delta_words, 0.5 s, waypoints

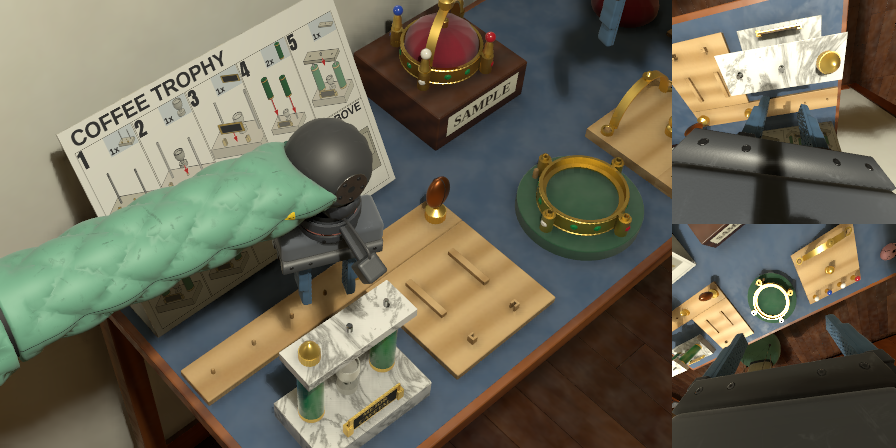R 386 839 998, 0 100 0, 90 0 44, 110. L -7 965 685, -1 100 0, -95 -1 -30, 40. Camera 1935, 0 78 63, 100 0 0

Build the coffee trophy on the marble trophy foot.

R right 0 L right 21 down 45 away 84 ccw 57
